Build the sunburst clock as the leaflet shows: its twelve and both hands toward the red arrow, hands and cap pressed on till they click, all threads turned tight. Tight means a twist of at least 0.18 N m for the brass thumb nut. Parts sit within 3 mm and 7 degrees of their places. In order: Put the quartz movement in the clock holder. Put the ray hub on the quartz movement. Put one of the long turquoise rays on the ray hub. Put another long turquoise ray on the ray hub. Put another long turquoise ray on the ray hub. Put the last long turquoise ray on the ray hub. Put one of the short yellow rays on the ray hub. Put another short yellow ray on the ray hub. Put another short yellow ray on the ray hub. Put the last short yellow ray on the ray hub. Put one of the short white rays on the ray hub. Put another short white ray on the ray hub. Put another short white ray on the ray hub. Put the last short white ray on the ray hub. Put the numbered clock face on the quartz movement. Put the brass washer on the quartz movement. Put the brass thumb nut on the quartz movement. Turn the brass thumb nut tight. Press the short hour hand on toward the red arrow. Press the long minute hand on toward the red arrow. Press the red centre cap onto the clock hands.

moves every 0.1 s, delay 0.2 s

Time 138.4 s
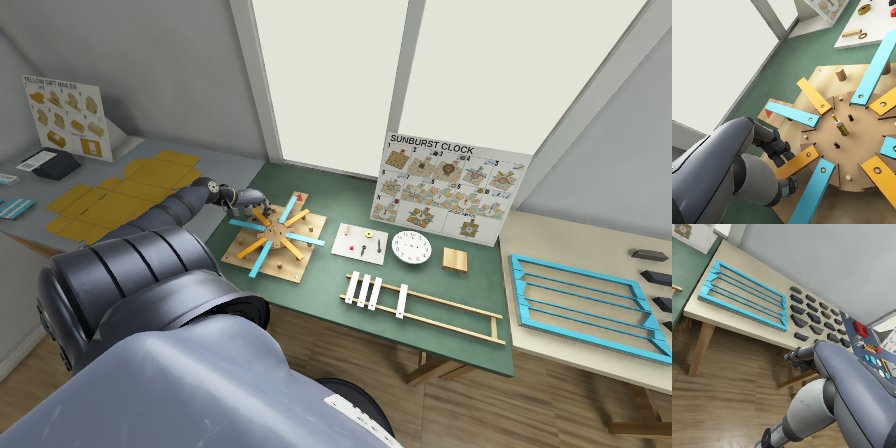C552 R642619214500600500563500578096t515488623i521606624m504606625r487607622l472604602e579600139 L436669390503600504426505433017t514469625i524437626m506438625r490457556l478458551e398599300 E539552

Lt501503500i500498500m500498500r500502504l500501504
Lr500501503l500501503
Lr500501506l501501505
Lt500499500l500500503
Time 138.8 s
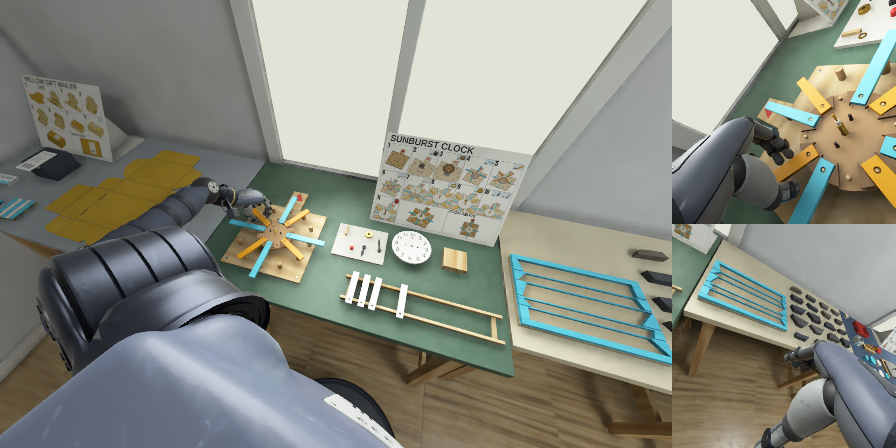C552 R642619214500600500563500578096t515488623i521606624m504606625r487607622l472604602e579600139 L436669390503600504426505433025t514474625i524433626m506433625r490459559l478460554e398599300 E539552

Lr500501505l500500503
Lr500500502l500500502
Lr500500502
hold
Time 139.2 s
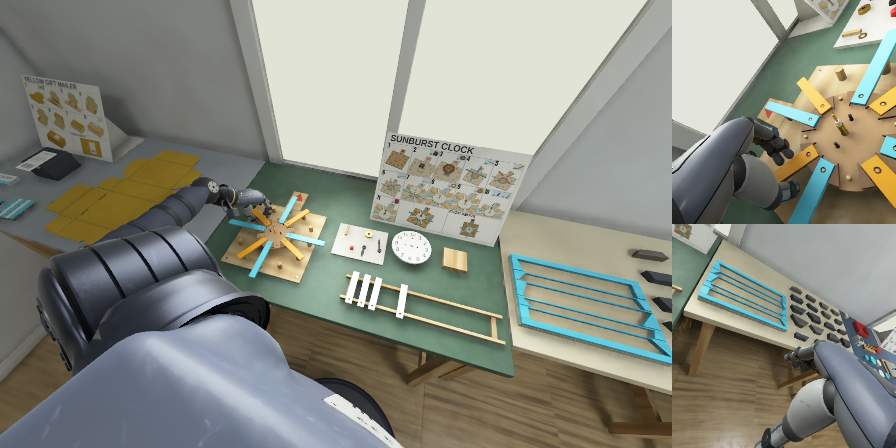C552 R642619214500600500563500578096t515488623i521606624m504606625r487607622l472604602e579600139 L436669390503600504426505433024t515473625i524433626m506434625r490460565l478460558e398599300 E539552

hold
L502488499499501500500l501501501e494491501
L506476496499502500500e489484500
L521470486500506500500e487483496
L537472475500510500500
L548477469500512500500
